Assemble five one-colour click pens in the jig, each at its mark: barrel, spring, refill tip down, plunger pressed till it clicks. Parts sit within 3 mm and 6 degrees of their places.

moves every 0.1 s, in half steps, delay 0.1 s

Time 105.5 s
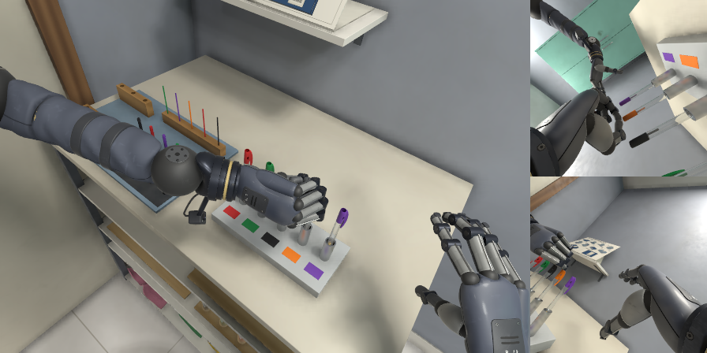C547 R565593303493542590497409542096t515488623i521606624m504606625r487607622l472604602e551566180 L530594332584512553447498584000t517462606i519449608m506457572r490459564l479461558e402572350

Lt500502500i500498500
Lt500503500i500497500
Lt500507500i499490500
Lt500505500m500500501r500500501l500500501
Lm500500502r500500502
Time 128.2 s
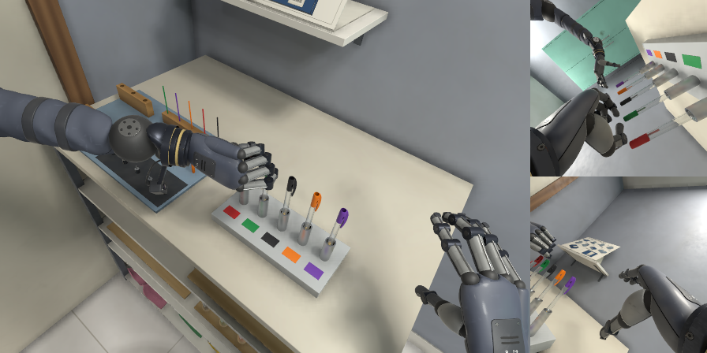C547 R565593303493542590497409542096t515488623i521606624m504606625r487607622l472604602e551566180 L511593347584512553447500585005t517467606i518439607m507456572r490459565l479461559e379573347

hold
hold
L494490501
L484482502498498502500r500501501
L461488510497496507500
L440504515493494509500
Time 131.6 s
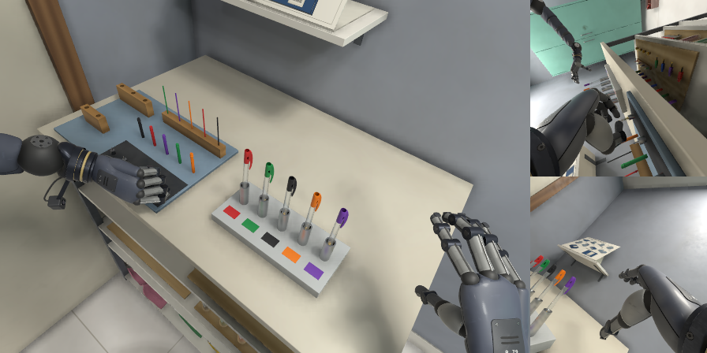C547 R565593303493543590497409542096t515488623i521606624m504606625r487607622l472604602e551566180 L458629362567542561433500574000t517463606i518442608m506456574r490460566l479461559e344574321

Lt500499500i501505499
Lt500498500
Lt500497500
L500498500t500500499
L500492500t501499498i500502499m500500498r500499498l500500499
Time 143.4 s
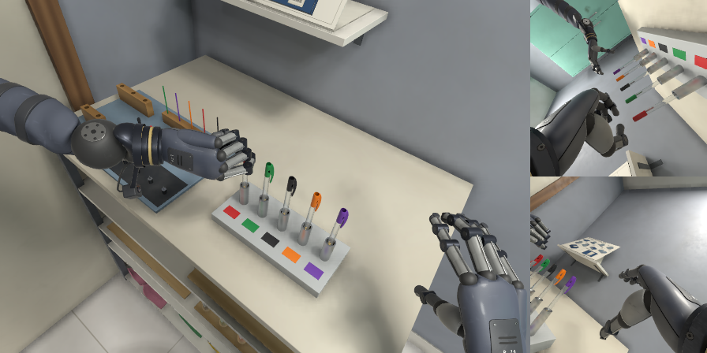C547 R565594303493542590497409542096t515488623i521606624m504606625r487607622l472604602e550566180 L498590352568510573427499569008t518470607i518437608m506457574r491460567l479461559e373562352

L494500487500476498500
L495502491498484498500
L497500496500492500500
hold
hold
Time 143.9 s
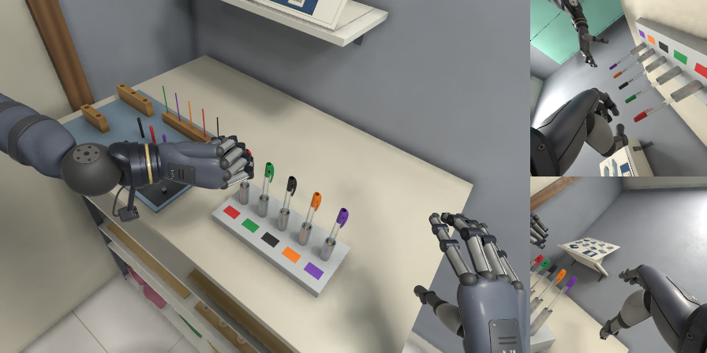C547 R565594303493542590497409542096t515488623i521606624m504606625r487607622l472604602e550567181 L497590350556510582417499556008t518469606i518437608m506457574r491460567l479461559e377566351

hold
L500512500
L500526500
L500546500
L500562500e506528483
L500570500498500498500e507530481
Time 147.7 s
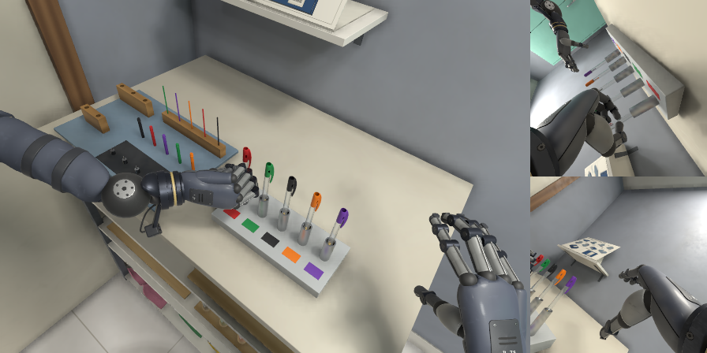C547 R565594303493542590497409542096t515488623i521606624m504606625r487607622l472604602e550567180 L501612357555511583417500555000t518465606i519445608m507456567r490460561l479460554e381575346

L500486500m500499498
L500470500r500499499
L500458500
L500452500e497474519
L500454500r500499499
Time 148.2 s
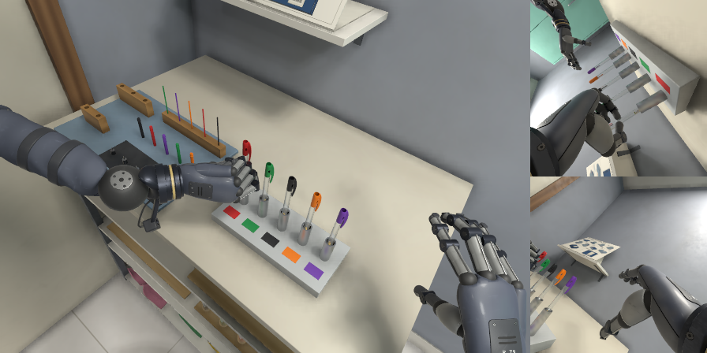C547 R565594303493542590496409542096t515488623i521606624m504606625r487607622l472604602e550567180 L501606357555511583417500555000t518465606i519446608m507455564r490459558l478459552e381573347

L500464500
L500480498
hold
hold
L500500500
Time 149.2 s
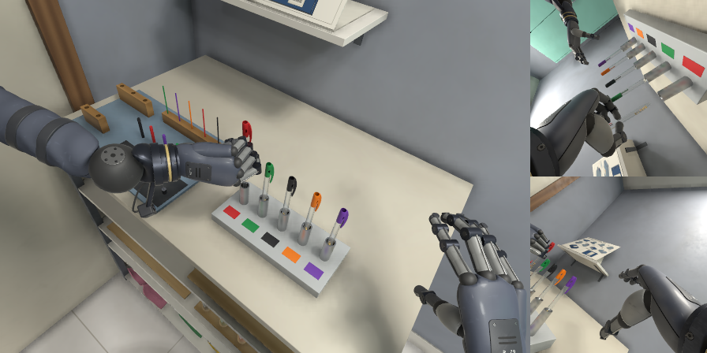C547 R565594303493542590496409542096t515488623i521606624m504606625r487607622l472604602e550567180 L501594357555511583417500555000t518465606i519446608m507455564r490458558l478459552e380566352

L491412509500498500500t500496498e492446525
L485416520496494499500t500495498e487442524
L485442520488486498500
L488470518482476499500
L490486518480470499500
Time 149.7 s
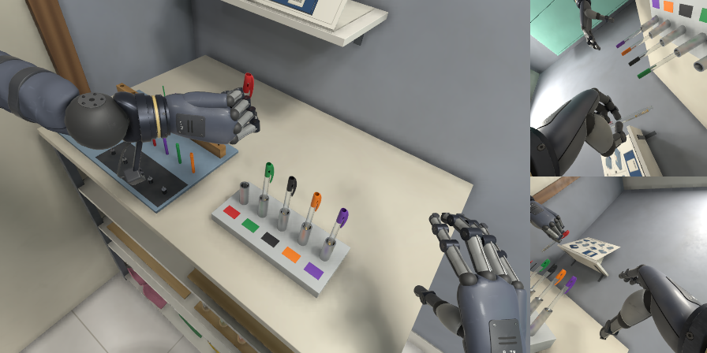C547 R565594303493542590496409542096t515488623i521606624m504606625r487607622l472604602e550566181 L498576360551513585414502551000t517464606i519447608m507455564r490458558l478459552e378556357

L489490522478468499500
L486492526478468499500
L482494527478468499500
L480494529480468499500
L482494531480468499500
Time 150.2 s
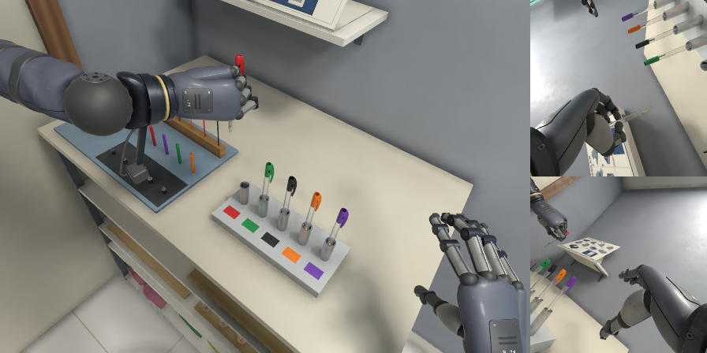C547 R565594303493542590497409542096t515488623i521606624m504606625r487607622l472604602e550566181 L494574366526531591403511523000t517464606i519447608m507455564r490458558l478459552e384556357

L482494531477470497500
L483494533477470497500
L481494533478468499500e521492507
L481496533478468499500
L481496533480468499500
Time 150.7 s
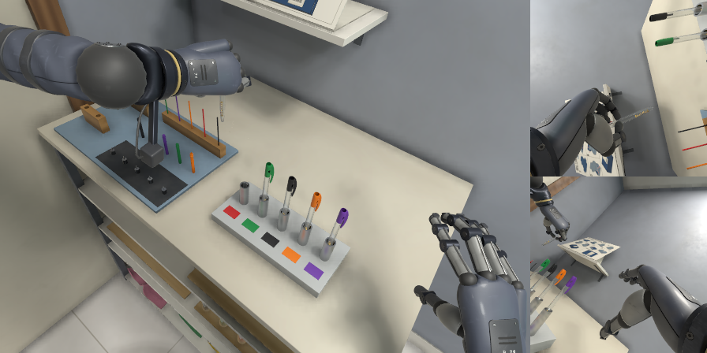C547 R565594303493542590496409542096t515488623i521606624m504606625r487607622l472604602e550567180 L487573376498552586401513489000t517464606i519447608m507455564r490458558l478459552e389556359

L481496533480468499500
L479498535478470499500
L479498535478470499500
L479500537478468499500
L477500538478468499500
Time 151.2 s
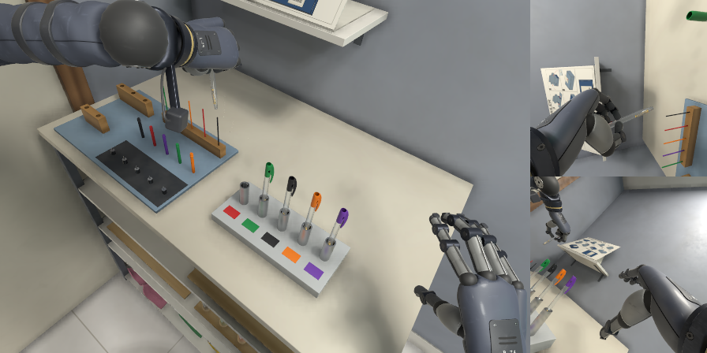C547 R565594303493542590497409542096t515488623i521606624m504606625r487607622l472604602e550566180 L481573384477566571408510462000t517464606i519447608m507455564r490458558l478459552e393555359

L476502540480470499500
L476502540479470497500
L475504538485470492500e502496502
L475506536490470487500t502496498e496498501
L475508536495470482500e490506497
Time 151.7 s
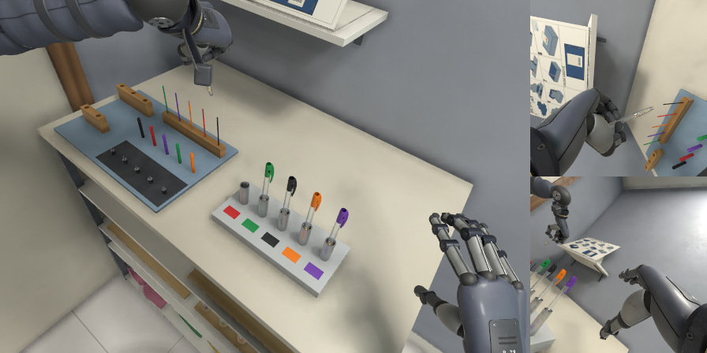C547 R565594303493542590497409542096t515488623i521606624m504606625r487607622l472604602e550566180 L475574393462579549423502437000t517464606i519447608m507455564r490458558l478459552e396554360

L475508534497470480500e489510496
L473508536499470480500e487508496
L473510536499468482500e485508496
L471514537499470482500
L471514539499470480500
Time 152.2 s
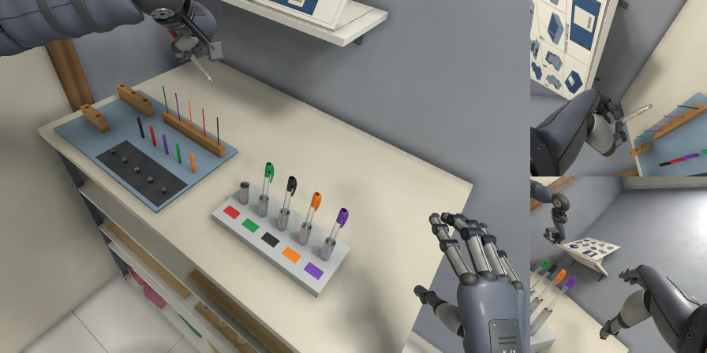C547 R565594303493542590496409542096t515488623i521606624m504606625r487607622l472604602e550567180 L468577402465587535445511417000t518464606i519447608m507455564r490458558l478459552e393556359

L472514541499470480500
L471516539497470480500
L471516539497470480500
L469516539499470482500
L469514539499470482500
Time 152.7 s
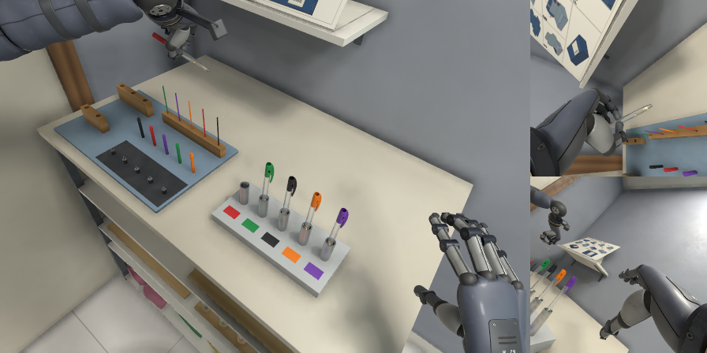C547 R565594303493542590496409542096t515488623i521606624m504606625r487607622l472604602e550567180 L460581412473593524473517405000t518464606i519447608m507455564r490458558l478459552e390559358

L469516539499470480500
L471516539497470480500
L471516537497472482500
L471516537499472482500e496498501
L469516537499470480500e498500500
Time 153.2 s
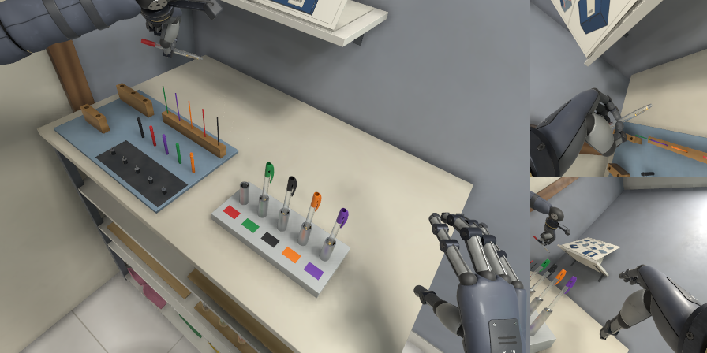C547 R565594303493542590496409542096t515488623i521606624m504606625r487607622l472604602e550567180 L453586423484597516503517401000t518464606i519447608m507455564r490458558l478459552e390561356

L469516539499470480500e502502500
L469518537497470482500
L471516537497470482500
L473516534499472480500
L474516530499472482500
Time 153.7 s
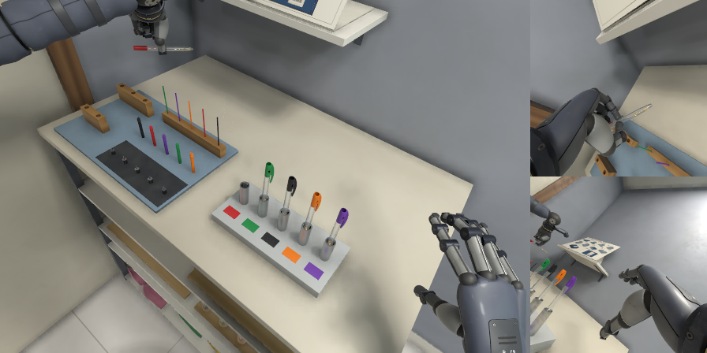C547 R565594303493542590496409542096t515488623i521606624m504606625r487607622l472604602e550567180 L445590433498599511533511406000t518464606i519447608m507455564r490458558l478459552e390561356

L476516526497470482500
L481514521497470482500
L485520518499474482500
L481546525500482488500
L478576530
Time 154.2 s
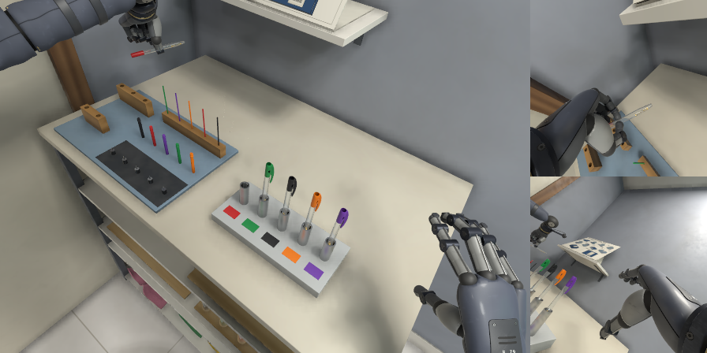C547 R565594303493542590497409542096t515488623i521606624m504606625r487607622l472604602e550567180 L440595439513599511557502418000t518464606i519447608m507455564r490458558l478459552e393562356

L485590520
L493588509500500500500
L498568500
L500542498
L500520498
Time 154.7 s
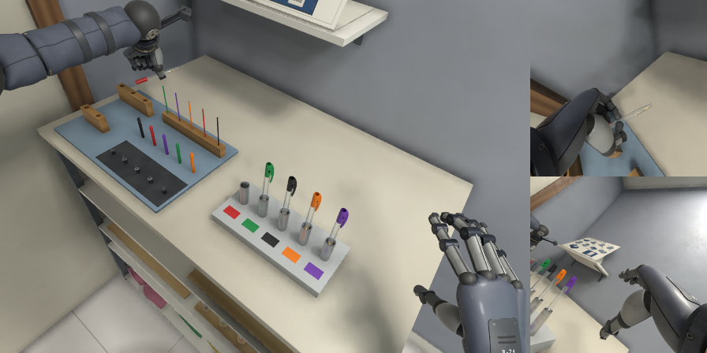C547 R565594303493542590496409542096t515488623i521606624m504606625r487607622l472604602e550567180 L437616444514598511560500420000t518464606i519447608m507455564r490458558l478459552e396567353

hold
hold
hold
L500504500500494500500
L498508500500490498500
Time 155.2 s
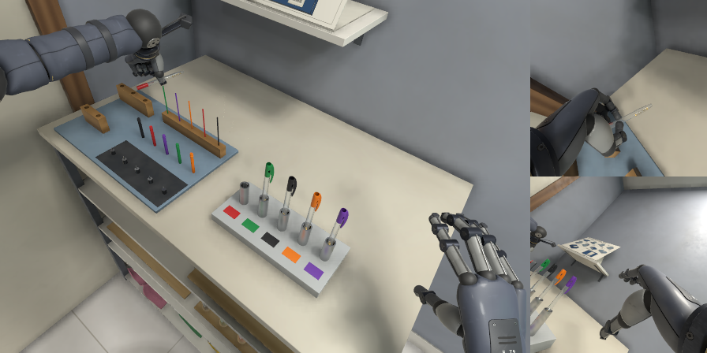C547 R565594303493542590496409542096t515488623i521606624m504606625r487607622l472604602e550567180 L437618444514598511561500421000t518464606i519447608m507455564r490458558l478459552e397568353

L498510500505492491500
L496510501512498484500
L492502497520500473500e437522481
L489490494529500461500
L482478488539500450500
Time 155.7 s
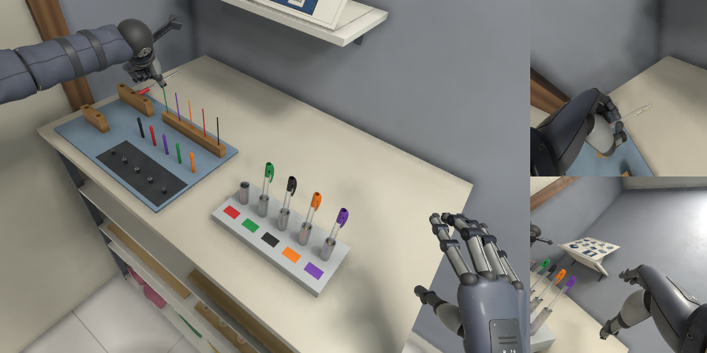C547 R565594303493542590497409542096t515488623i521606624m504606625r487607622l472604602e550567180 L437620444529593522564499423000t518464606i519447608m507455564r490458558l478459552e391571351

L477472483548500438500
L475472479551500432500
L474476477553500432500
L472484476551500434500
L472492476548500438500
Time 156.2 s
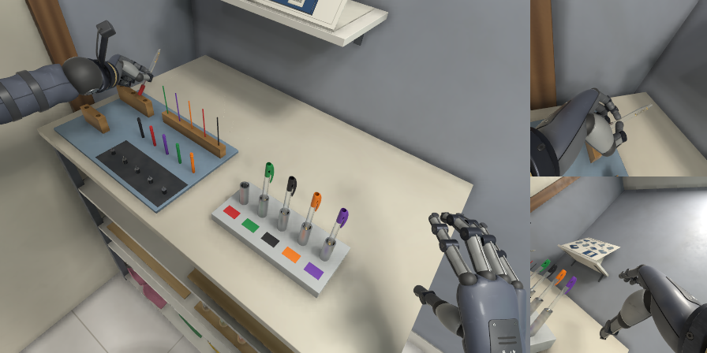C547 R565594303493542590496409542096t515488623i521606624m504606625r487607622l472604602e550567181 L432611441570546554563496422000t518464606i519447608m507455564r490458558l478459552e368583333

L471500480542500445500
L475510481534500457500
L486514484520500473500
hold
hold
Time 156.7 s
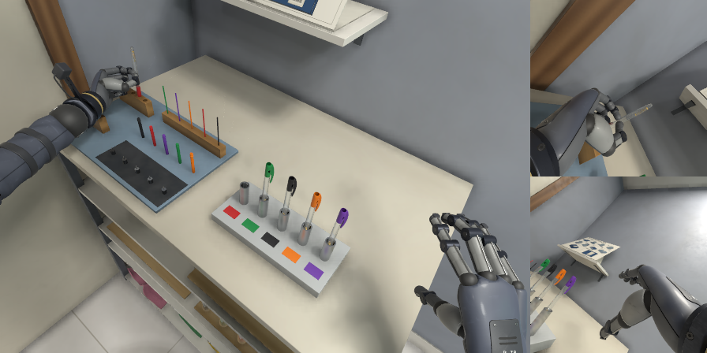C547 R565594303493542590497409542096t515488623i521606624m504606625r487607622l472604602e550567180 L427609436580500560560495420000t518464606i519447608m507455564r490458558l478459552e386601311

L500502502500498500500
L500502500
L502500500
hold
hold
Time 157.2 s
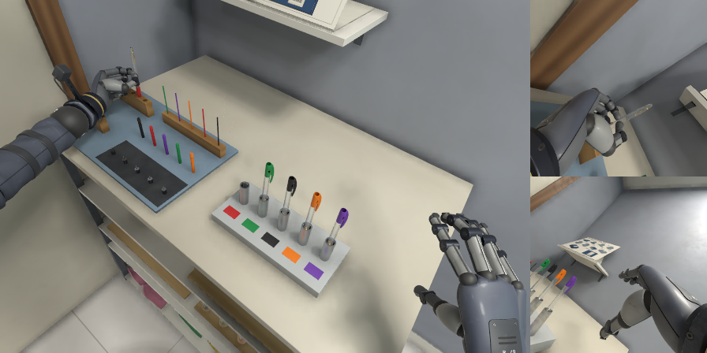C547 R565594303493542590497409542096t515488623i521606624m504606625r487607622l472604602e550567180 L427609436579500561561496421000t518464606i519447608m507455564r490458558l478459552e388602310

L500496500
L500490500
L500486500498500500500
L500486500
hold
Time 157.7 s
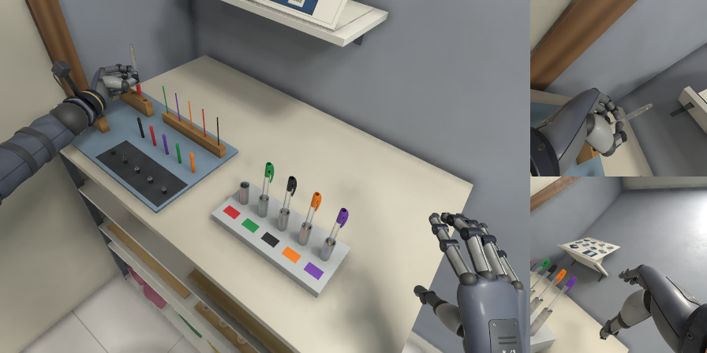C547 R565594303493542590497409542096t515488623i521606624m504606625r487607622l472604602e550567180 L427607436579500561561495421000t518464606i519447608m507455564r490458558l478459552e386602311

L500498500t500497499i501505497
hold
hold
L500516500
L498528500
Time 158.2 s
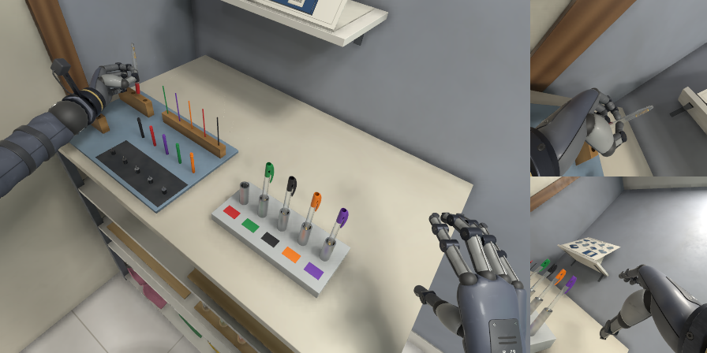C547 R565594303493542590497409542096t515488623i521606624m504606625r487607622l472604602e550567180 L427607436579500561561495421000t518465607i519447608m507455564r490458558l478459552e385601311

hold
L500500500
hold
hold
L498498500
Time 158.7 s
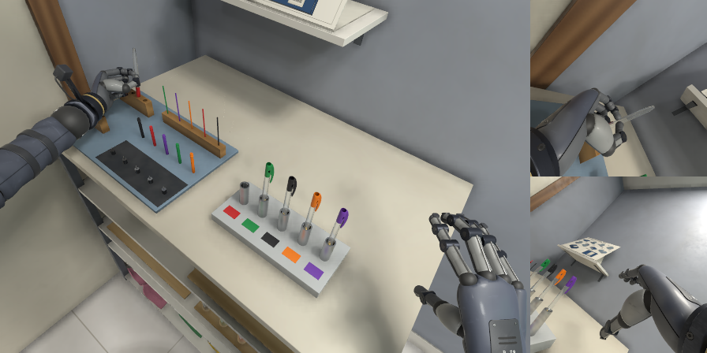C547 R565594303493542590496409542096t515488623i521606624m504606625r487607622l472604602e550567180 L427610436579500561561495421000t518465607i519447608m507455564r490458558l478459552e388602311

hold
hold
hold
hold
L500500500500500498500
L498500500501500496500
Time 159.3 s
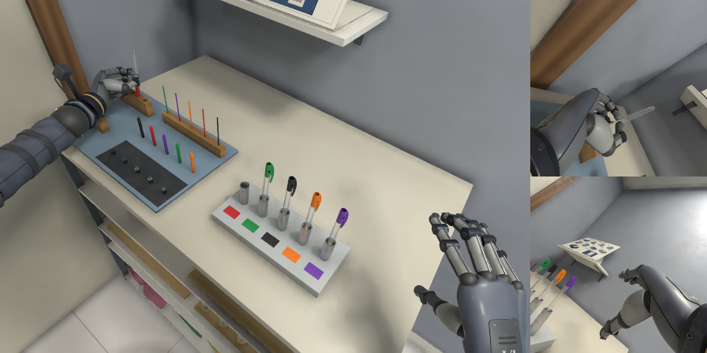C547 R565594303493542590496409542096t515488623i521606624m504606625r487607622l472604602e550567180 L427610436579500561561495421000t517465607i519447608m507455564r490458558l478459552e387602311

L498500500501500496500
L500500498501500496500
L500500498499500496500
L498500500499500496500
L496500501501500496500
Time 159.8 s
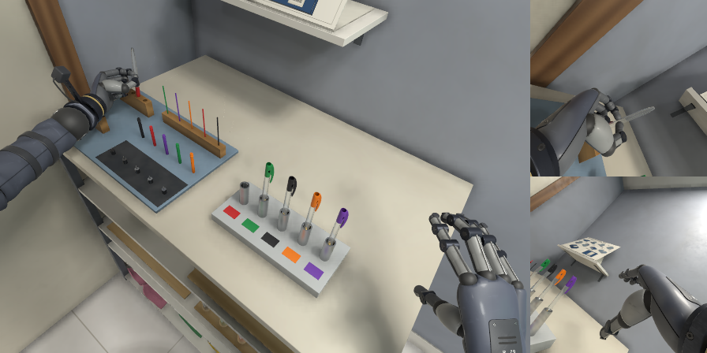C547 R565594303493542590496409542096t515488623i521606624m504606625r487607622l472604602e550567180 L427610436579497561560493421000t517465607i519447608m507455564r490458558l478459552e389602310

L498500500501500496500
L498500500
L498500500499500496500
L498500498
L498500498501500496500
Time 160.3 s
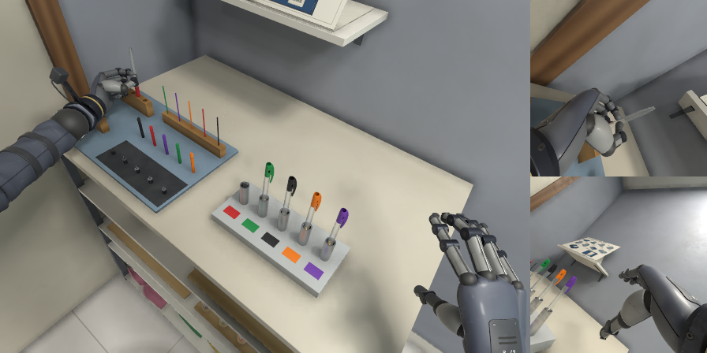C547 R565594303493542590497409542096t515488623i521606624m504606625r487607622l472604602e550567180 L426610436579494561560491421000t517465607i519447608m507455564r490458558l478459552e390602310

L498500498501500496500
L498500500501500496500
L498500500499500496500t501496498i501503498
L498500500499500496500
L498500498501500496500
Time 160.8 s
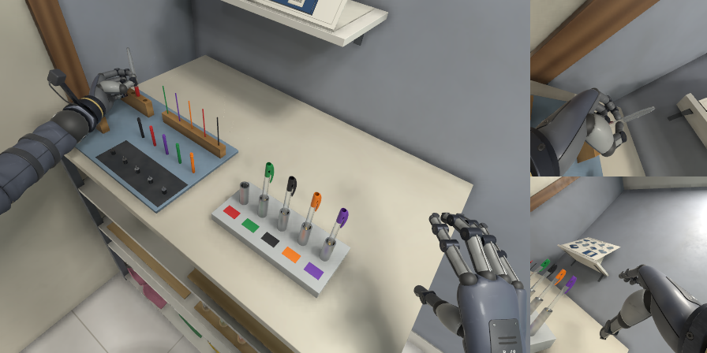C547 R565594303493542590497409542096t515488623i521606624m504606625r487607622l472604602e550567180 L425610436579491561560489421000t518465607i519447608m507455564r490458558l478459552e391602310

hold
L500498500
L498494500
L498490500
L500488500
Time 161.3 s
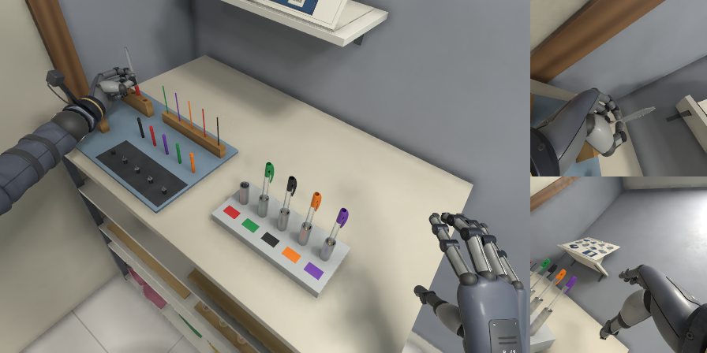C547 R565594303493542590497409542096t515488623i521606624m504606625r487607622l472604602e550567180 L425609436579489561560489421000t518465606i520447608m507455564r490458558l478459552e391602310

L500484500
L500482500
L500478500
L500474500
L500468500
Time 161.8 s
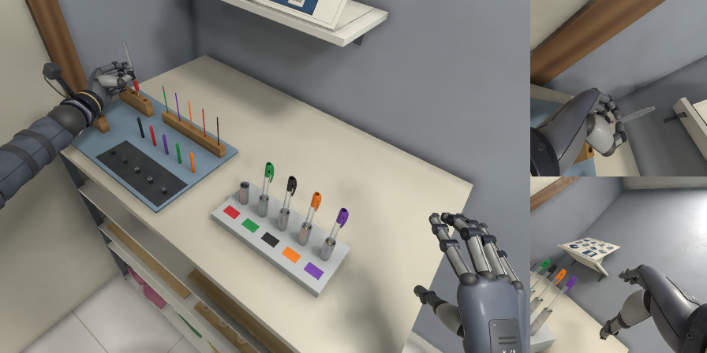C547 R565594303493542590497409542096t515488623i521606624m504606625r487607622l472604602e550567180 L425605436579489561560489421000t518465606i520447608m507455564r490458558l478459552e388602310

L500468500
L500478500
hold
hold
hold
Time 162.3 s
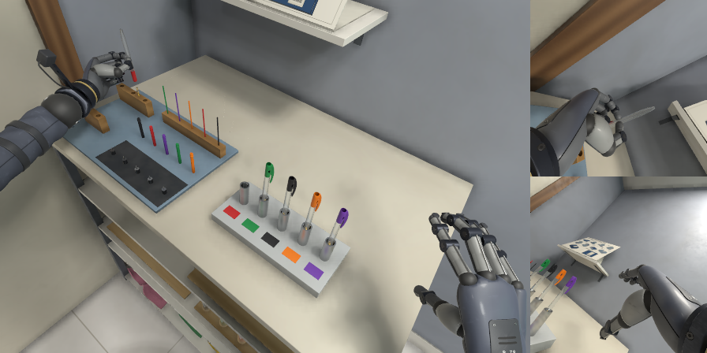C547 R565594303493542590496409542096t515488623i521606624m504606625r487607622l472604602e550567180 L425599436579489561560489421000t518465606i520447608m507455564r490458558l478459552e384601311

L500496502496500503500
L503492504493500507500
L507486505488500516500
L511484506483500523500
L516482510480500527500
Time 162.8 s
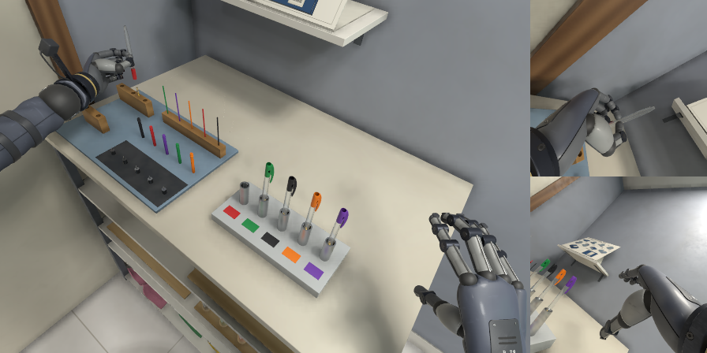C547 R565594303493542590497409542096t515488623i521606624m504606625r487607622l472604602e550567180 L426597437579500561561489421000t518465606i520447608m507455564r490458558l478459552e377599313

L518482510478500530500
L519480507476500532500
L521480505476500532500
L521484503476502532500
L520486501474502530500
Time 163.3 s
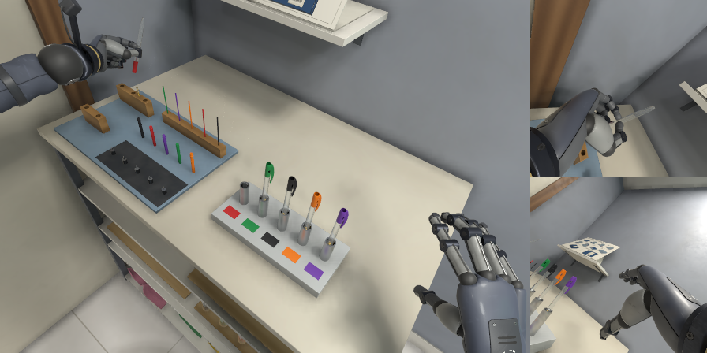C547 R565594303493542590496409542096t515488623i521606624m504606625r487607622l472604602e550567180 L431593439574533558564490424000t518465606i520447608m507455564r490458558l478459552e362583329

L518488499474500530500e501450550
L516488498476500532500
L516490498476500532500
L518490497476502530500
L519492495476502530500
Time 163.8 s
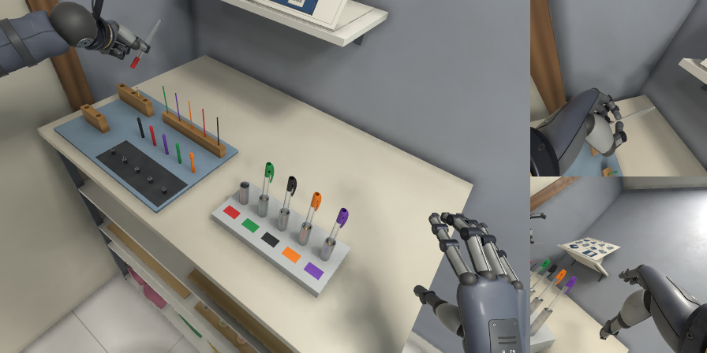C547 R565594303493542590496409542096t515488623i521606624m504606625r487607622l472604602e550567180 L435592438560565547567492426000t518465606i520447608m507455564r490458558l478459552e363571341

L521492495476500532500
L523494493476500532500
L523492493478500530500
L523494493478500530500
L523494491476500532500
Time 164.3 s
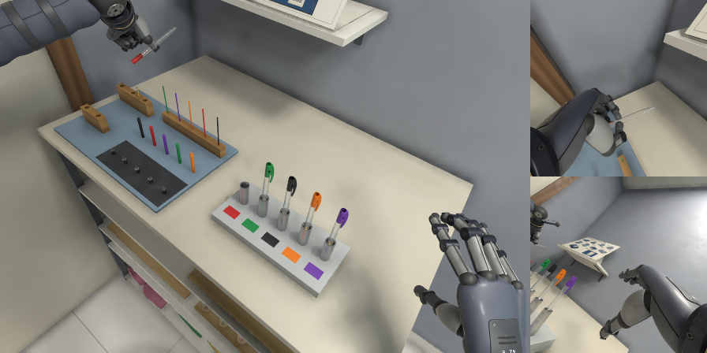C547 R565594303493542590497409542096t515488623i521606624m504606625r487607622l472604602e550567180 L441591435536589528568495427000t518465606i520447608m507455564r490458558l478459552e380566352

L523492489476500532500t502495498i500503498e561468531
L524492486478502530500e557464528
L522490487484508529500
L522492485490516526500
L519492481497522521500
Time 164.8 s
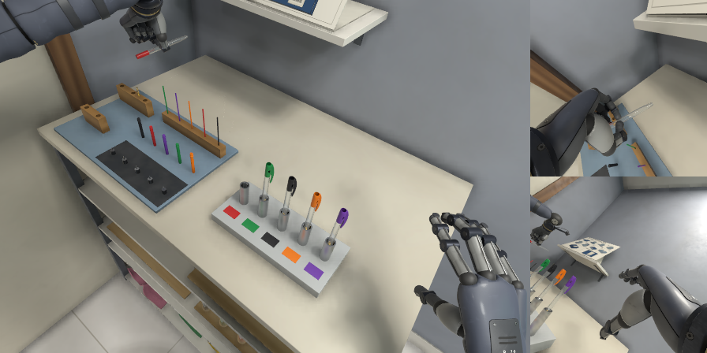C547 R565594303493542590497409542096t515488623i521606624m504606625r487607622l472604602e550566180 L445589431513598512566501425000t519464606i519446608m507455564r490458558l478459552e392560357

L519492479501528518500
L519490477501530518500
L521486475501530518500
L522486472503530518500
L524488472503530518500
